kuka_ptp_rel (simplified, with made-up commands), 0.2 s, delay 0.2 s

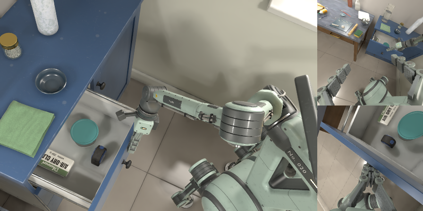R joints 134 -10 132 126 90 61 -67, 461 -354 182, 38 23 -89, -52 -74 -42, 0. L joints 91 49 -36 128 -79 89 65, 421 74 499, 47 -60 -65, -44 -80 42, 116. Torso joints 226. Camera 714 -80 1234, -35 -31 -88, -84 53 15

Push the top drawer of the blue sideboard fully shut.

R: PTP_REL {A1 -2.85, A2 -0.17, A3 -1.06, A4 -3.55, A5 5.53, A6 -4.35, A7 -1.88}
R: GRIP(0.3)
L: PTP_REL {A1 0.04, A2 -0.01, A3 0.01, A4 -0.08, A5 0.04, A6 0.03, A7 -0.04}
